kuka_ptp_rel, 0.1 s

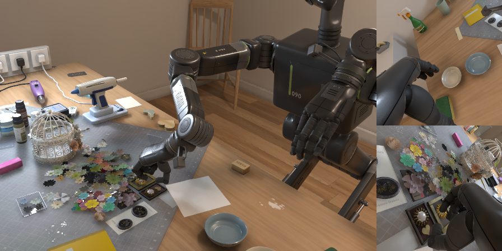R joints 99 15 -102 75 -124 100 -70, 617 -139 777, -6 -14 -99, 62 -78 7, 11, tips 17 28 106, 18 66 108, 6 43 75, -10 40 67, -22 39 59. L joints 126 60 -82 127 -96 92 -113, 440 212 1010, 0 0 -100, -100 0 0, 96, tips 15 12 123, 21 -106 124, 4 -106 125, -13 -107 122, -28 -104 102. Torso joints 170. Camera 1098 537 1405, -59 -65 -47, -76 65 4

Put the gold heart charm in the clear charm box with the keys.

R: PTP_REL {A1 -0.11, A2 -1.72, A3 -0.29, A4 -2.95, A5 1.39, A6 1.10, A7 -3.28}
R: GRIP(10.9)
R: SET_thumb({thumb_x -0.3, thumb_y -2.6, thumb_z 0.2})
R: SET_index({index_x -0.6, index_y 2.1, index_z -0.9})
